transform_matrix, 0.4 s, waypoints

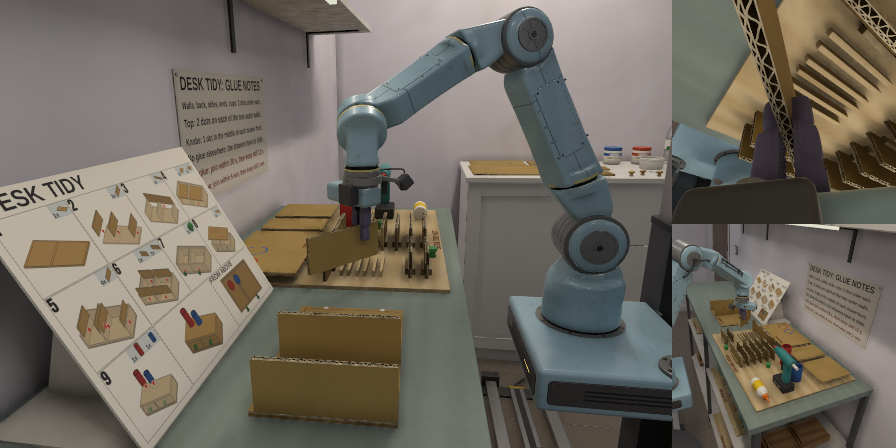R 491 151 961, 0 0 -100, 77 -64 0, 6. Base. Camera 381 976 1205, 18 -95 -26, -98 -18 -3
matrix: 0.643 0.766 0.003 0.491 0.766 -0.643 -0.003 0.151 0.000 0.005 -1.000 0.961; gripper: 0.006
base: 0.000 0.000 0.000

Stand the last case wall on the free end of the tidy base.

matrix: 0.911 0.413 0.003 0.469 0.413 -0.911 -0.005 0.216 0.000 0.006 -1.000 0.952; gripper: 0.000
